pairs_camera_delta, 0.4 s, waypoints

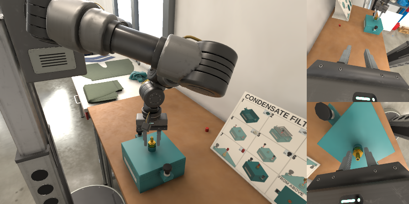R -6 156 759, 0 88 48, -100 1 -2, 38. L -62 -235 1158, 34 84 -43, -92 19 -35, 40. Base. Camera 1454, 0 -88 -48

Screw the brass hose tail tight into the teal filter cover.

R: position x=+0 y=+0 z=-1 rotation rx=-0.1 ry=-45.7 rz=-25.2 | L: position x=+0 y=+0 z=+0 | base forward=+0 left=+0 turn_left=+0.0
